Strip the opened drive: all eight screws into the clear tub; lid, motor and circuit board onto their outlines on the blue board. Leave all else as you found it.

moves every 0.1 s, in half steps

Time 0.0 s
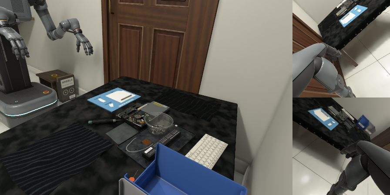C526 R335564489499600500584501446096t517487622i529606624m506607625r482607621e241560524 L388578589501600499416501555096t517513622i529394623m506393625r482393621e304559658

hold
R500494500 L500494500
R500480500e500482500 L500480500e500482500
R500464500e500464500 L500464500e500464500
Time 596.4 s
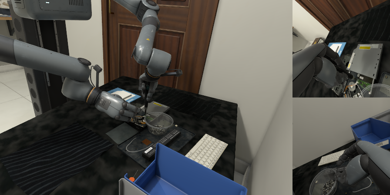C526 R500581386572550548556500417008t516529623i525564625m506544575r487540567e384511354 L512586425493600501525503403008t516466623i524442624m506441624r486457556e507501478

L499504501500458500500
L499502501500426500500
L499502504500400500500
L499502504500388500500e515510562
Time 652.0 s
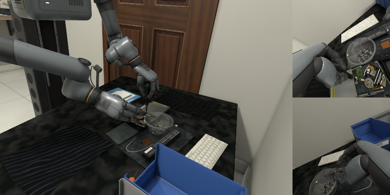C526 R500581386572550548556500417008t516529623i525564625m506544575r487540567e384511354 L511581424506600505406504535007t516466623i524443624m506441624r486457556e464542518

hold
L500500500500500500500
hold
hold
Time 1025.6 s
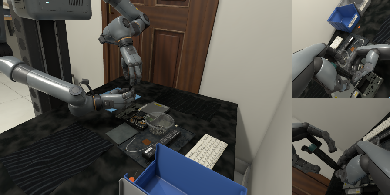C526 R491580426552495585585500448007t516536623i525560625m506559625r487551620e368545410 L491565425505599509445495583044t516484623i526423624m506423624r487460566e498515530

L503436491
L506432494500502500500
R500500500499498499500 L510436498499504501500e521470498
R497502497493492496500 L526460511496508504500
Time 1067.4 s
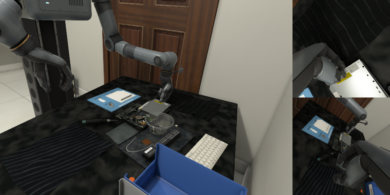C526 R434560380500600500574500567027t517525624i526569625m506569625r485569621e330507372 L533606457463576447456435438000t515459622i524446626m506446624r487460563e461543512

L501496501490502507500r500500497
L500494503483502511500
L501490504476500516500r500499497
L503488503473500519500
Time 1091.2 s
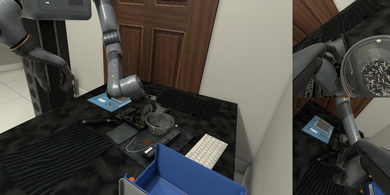C526 R434560380500600500574500567027t517525624i526569625m506569625r485569621e330507372 L514610419510599495456499410019t517478608i526429609m506456575r487459567e465536477

hold
hold
Lt500501500
hold
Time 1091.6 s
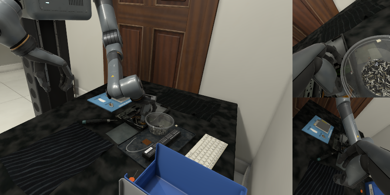C526 R434560380500600500574500567027t517525624i526569625m506569625r485569621e330507372 L514610419510599495456499410019t517478608i526429609m506456575r487459567e465536477

hold
hold
hold
hold
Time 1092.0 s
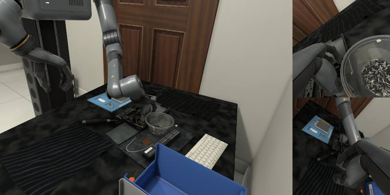C526 R434560380500600500574500567027t517525624i526569625m506569625r485569621e330507372 L514611419510599495456499410019t517478607i526429609m506456575r487459567e465536477

hold
hold
hold
hold
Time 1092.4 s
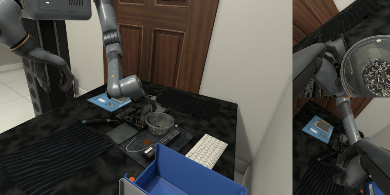C526 R434560380500600500574500567027t517525624i526569625m506569625r485569621e330507372 L514611419510599495456499410019t517478607i526429609m506456575r487459567e465536477

hold
Lt500500501
hold
hold
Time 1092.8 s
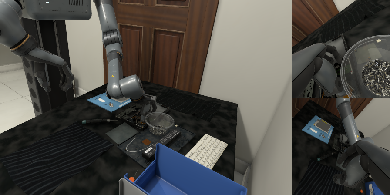C526 R434560380500600500574500567027t517525624i526569625m506569625r485569621e330507372 L514610418510599495456499410019t517478608i526429609m506456575r487459567e465536477

hold
hold
hold
hold
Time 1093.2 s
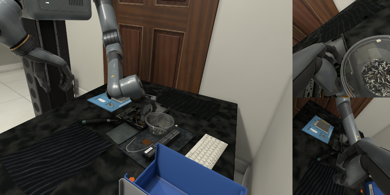C526 R434560380500600500574500567027t517525624i526569625m506569625r485569621e330507372 L514610418510599495456499410019t517478608i526429609m506456575r487459567e465536477

hold
Lt500501500
hold
hold
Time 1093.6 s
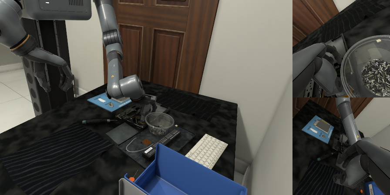C526 R434560380500600500574500567027t517525624i526569625m506569625r485569621e330507372 L514610419510599495456499410019t517478608i526429609m506456575r487459567e465536477

hold
hold
hold
hold
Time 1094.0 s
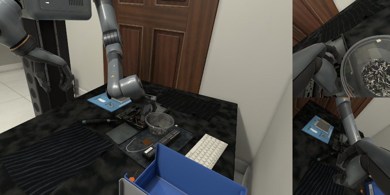C526 R434560380500600500574500567027t517525624i526569625m506569625r485569621e330507372 L514611419510599495456499410019t517478608i526429609m506456575r487459567e465536477

hold
hold
Lt500495500i499506500
L500502500t500489500i499511500e507500504
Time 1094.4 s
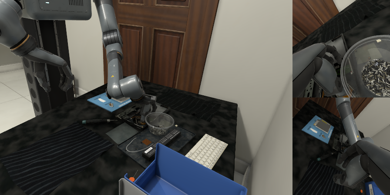C526 R434560380500600500574500567027t517525624i526569625m506569625r485569621e330507372 L514611419510599495456499410018t517478608i526431609m506456575r487459567e465536477

Lt500489500i499512500e509500506
Lt500492500i500505500
Lt500495500
Lt500496500
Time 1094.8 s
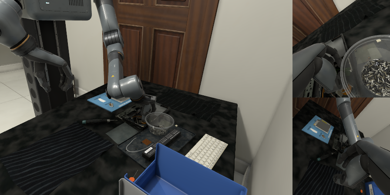C526 R434560380500600500574500567027t517525624i526569625m506569625r485569621e330508372 L514611419510599495456499410001t517466607i525440609m506456575r487459567e467536478

Lt500506500i500504499m500500499r500500499
Lt500504499i499507498m500500497r500500497
Lt500503499
Li499505498m500500497r500500497
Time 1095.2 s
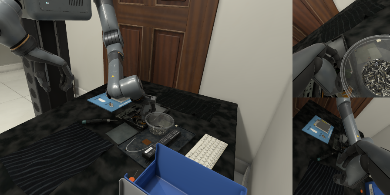C526 R434560380500600500574500567027t517525624i526569625m506569625r485569621e330508372 L514611419510599495456499410001t517469606i525445608m506456573r487459565e467536478

Lt500498500i499504499m500500497r500500497
Lt500498500i500501500m500500497r500500497
Lt500497500i500499500m500500497r500500497
Lt500497501i501495502m500500505r500500505
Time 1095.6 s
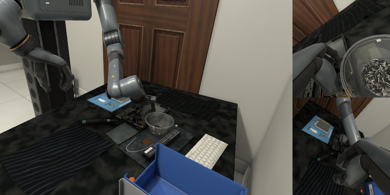C526 R434560380500600500574500567027t517525624i526569625m506569625r485569621e330508372 L514611419510599495456499410000t518467606i524448607m506456569r487459561e467536478

hold
Lr500500505
hold
L500500500t499499501
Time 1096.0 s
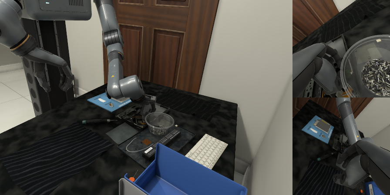C526 R434560380500600500574500567027t517525624i526569625m506569625r485569621e330508372 L514611418510599495456499410000t518464607i525443609m506456575r487460567e467536478

hold
hold
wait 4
Lt500501500
hold
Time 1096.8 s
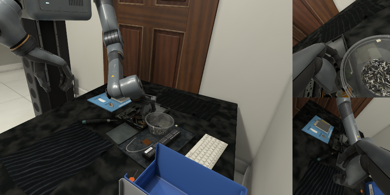C526 R434560380500600500574500567027t517525624i526569625m506569625r485569621e330508372 L514611418510599495456499410000t517463608i525443609m506456575r487460567e467536477

hold
L500498500t500508501i500494500
L500496500t500515501i501488500
L500494500t500517500i501486500
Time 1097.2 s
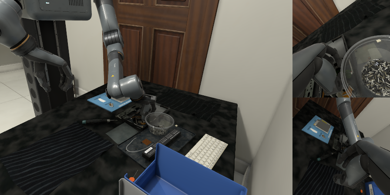C526 R434560380500600500574500567027t517525624i526569625m506569625r485569621e330508372 L514610418510599495456500410007t517471608i525438609m506456575r487460567e467536478

L500492500t500510499
L500490500t500503499
L500492500
L501494501
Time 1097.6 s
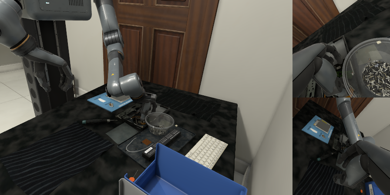C526 R434560380500600500574500567027t517525624i526569625m506569625r485569621e330508372 L514608418510599495456499410021t517480607i526428609m506456575r487460567e467536478

L500496500
hold
hold
hold
L501500499501506501500t500497500i500503500
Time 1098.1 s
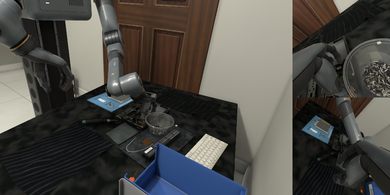C526 R434560380500600500574500567027t517525624i526569625m506569625r485569621e330508372 L514608418510599495456500410021t517480607i526428609m506456575r487460567e467537478

L501500496504512501500t500495500i499505500
L501500493506518503500
L500500492506524503500i500504500
L500500492507526504500i500502500
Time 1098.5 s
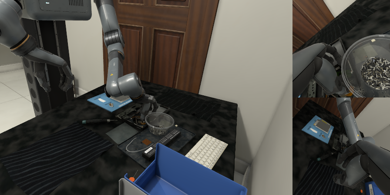C526 R434560380500600500574500567027t517525624i526569625m506569625r485569621e330508372 L514608417508600498445502417014t517475607i526433609m506456575r487460567e467536479

L500502492507526504500t500499500
L500504492506522503500t500501500i500502499
L501504493504516501500t501496499i500506498m500500498r500500498
L501504496503508500500t500499500i500499500m500500501r500501500
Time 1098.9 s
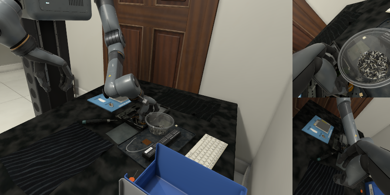C526 R434560380500600500574500567027t517525624i526569625m506569625r485569621e330508372 L514609415505600502432505427011t517474607i525437608m506456574r487460566e468536479

L500506500i500498501m500500501r500500501
Lm500500501r500500501
hold
hold
L503502500
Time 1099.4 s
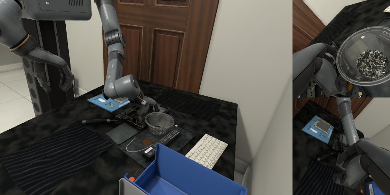C526 R434560380500600500574500567027t517525624i526569625m506569625r485569621e330508372 L514610415506600502431505428011t517473607i526435609m506456575r487460567e468536478

L504502501
L504502501
hold
L500500500
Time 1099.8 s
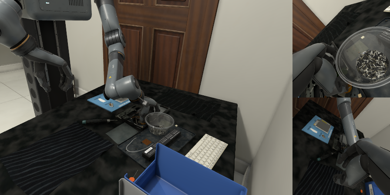C526 R434560380500600500574500567027t517525624i526569625m506569625r485569621e330508372 L515610416506600502431505428011t517473607i526435609m506456575r487460567e468536478

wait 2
L500502500
hold
L500502500
hold
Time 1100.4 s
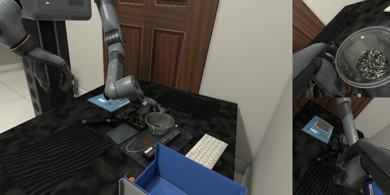C526 R434560380500600500574500567027t517525624i526569625m506569625r485569621e330508372 L515610415506600502431505428011t517473607i526435609m506456575r487460567e468536478

hold
hold
L500500500497496497500t500500501
L500500500491492494500
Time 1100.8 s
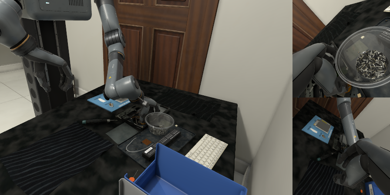C526 R434560380500600500574500567027t517525624i526569625m506569625r485569621e330508372 L515610415506600501432505427011t517473607i526435609m506456575r487460567e468536478

L500500500490490493500
L501502501493490493500
L504502501496494496500
L503504503
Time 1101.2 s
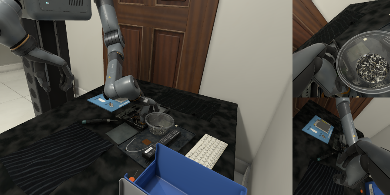C526 R434560380500600500574500567027t517525624i526569625m506569625r485569621e330508372 L515610415511599496437503422011t517473608i526435609m506456575r487460567e467537479

L503504503
L503504503
L503504503
hold
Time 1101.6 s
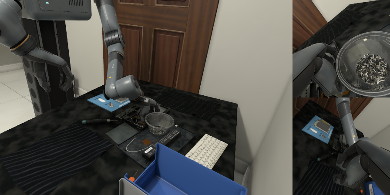C526 R434560380500600500574500567027t517525624i526569625m506569625r485569621e330508372 L516610416511599495437503422011t517473608i526435609m506456575r487460567e468537480

hold
Lt500501500
hold
hold
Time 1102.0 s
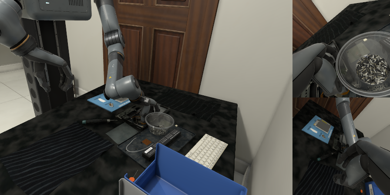C526 R434560380500600500574500567027t517525624i526569625m506569625r485569621e330508372 L516611416511599495437503422011t517473607i526435609m506456575r487460567e468537480

Lt500501501
hold
hold
hold
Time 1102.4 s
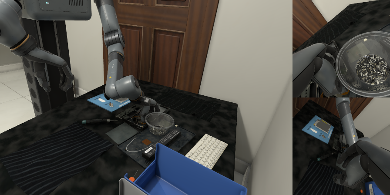C526 R434560380500600500574500567027t517525624i526569625m506569625r485569621e330508372 L516611416511599495437503422011t517473607i526435609m506456575r487460567e468537480

hold
hold
hold
hold
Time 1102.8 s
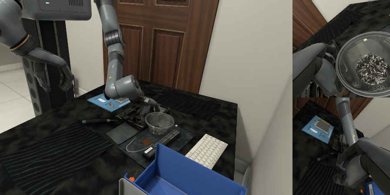C526 R434560380500600500574500567027t517525624i526569625m506569625r485569621e330508372 L516611416511599495437503422011t517473607i526435609m506456575r487460567e468537480

Lt500501502
hold
hold
Lt501501501
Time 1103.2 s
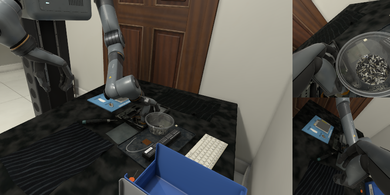C526 R434560380500600500574500567027t517525624i526569625m506569625r485569621e330508372 L516610416511599495437503422011t517473608i526435609m506456575r487460567e468537480

hold
hold
hold
hold
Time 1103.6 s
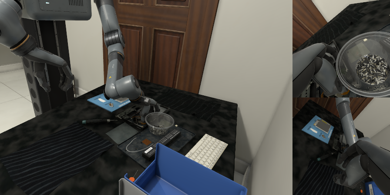C526 R434560380500600500574500567027t517525624i526569625m506569625r485569621e330508372 L516610416511599495437503422011t517473608i526435609m506456575r487460567e468537480

hold
hold
hold
hold
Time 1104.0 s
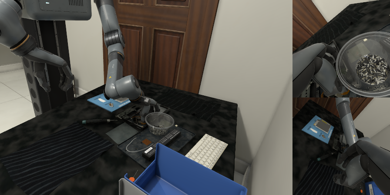C526 R434560380500600500574500567027t517525624i526569625m506569625r485569621e330508372 L516610416511599495437503422011t517473608i526435609m506456575r487460567e468537480

hold
hold
L500502503
Lt500502500
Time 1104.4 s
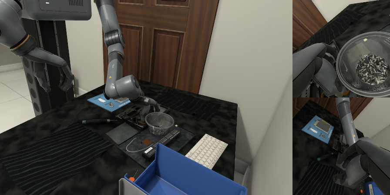C526 R434560380500600500574500567027t517525624i526569625m506569625r485569621e330508372 L516610416511599495437503422011t518473608i526435609m506456575r487460567e468537480

L503502503
L504502504
L506502506
hold
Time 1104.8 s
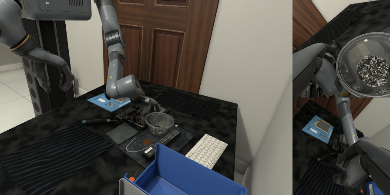C526 R434560380500600500574500567027t517525624i526569625m506569625r485569621e330508372 L516610416510599496437503422012t517474608i526435609m506456575r487460567e468537480

Lt500500501
Lt500499501
L499502501
Lt500499500
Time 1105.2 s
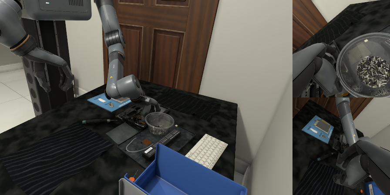C526 R434560380500600500574500567027t517525624i526569625m506569625r485569621e330508372 L517610417511599495437503423012t517474608i526435609m506456575r487460567e468537481

hold
hold
hold
hold
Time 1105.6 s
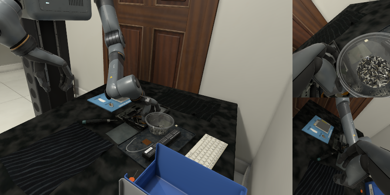C526 R434560380500600500574500567027t517525624i526569625m506569625r485569621e330508372 L517610417511599496437503422011t518473608i526435609m506456575r487460567e468537481

hold
hold
hold
hold
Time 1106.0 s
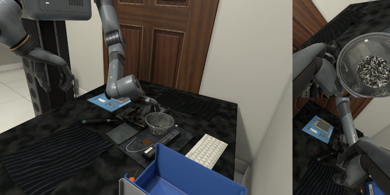C526 R434560380500600500574500567027t517525624i526569625m506569625r485569621e330508372 L517610417511599496437503422011t518473608i526435609m506456575r487460567e468537481

Lt499500500
hold
hold
hold
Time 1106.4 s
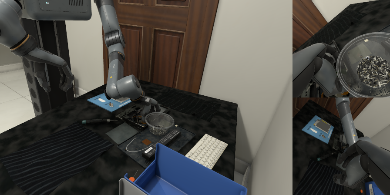C526 R434560380500600500574500567027t517525624i526569625m506569625r485569621e330508372 L516611417510599496437503422010t517472607i526435609m506456575r487460567e468537481

Lt499501501
hold
hold
L500502500
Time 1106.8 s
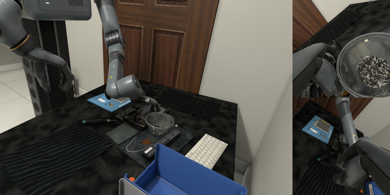C526 R434560380500600500574500567027t517525624i526569625m506569625r485569621e330508372 L516610417510599496437503422010t517472607i526435609m506456575r487460567e468537481

hold
hold
hold
Lt500502501
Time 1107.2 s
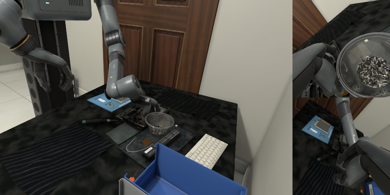C526 R434560380500600500574500567027t517525624i526569625m506569625r485569621e330508372 L517611417510599496437503422010t517472607i526435609m506456575r487460567e468537481

hold
hold
L500498500
L499496501
